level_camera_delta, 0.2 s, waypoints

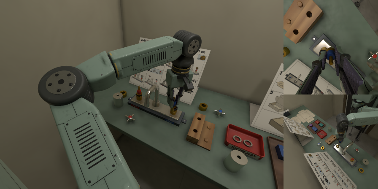R 139 389 425, 0 100 -1, -97 0 -24, 19. Base. Head 31 40. Camera 524, 0 64 77, 100 0 0

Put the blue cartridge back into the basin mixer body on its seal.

R516493527501500500489 B500500500
